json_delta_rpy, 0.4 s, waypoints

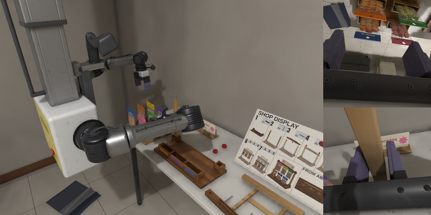R 563 -47 178, 100 0 1, 0 -100 0, 30. L 518 230 304, 0 0 -100, 0 -100 0, 94. Camera -167 -934 801, 52 73 -44, 80 -59 -4

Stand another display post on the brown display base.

{"right": {"position": {"x": -2.7, "y": 0.1, "z": 0.0}, "grip": 0.43}, "left": {"position": {"x": 0.2, "y": -0.1, "z": 0.0}}}
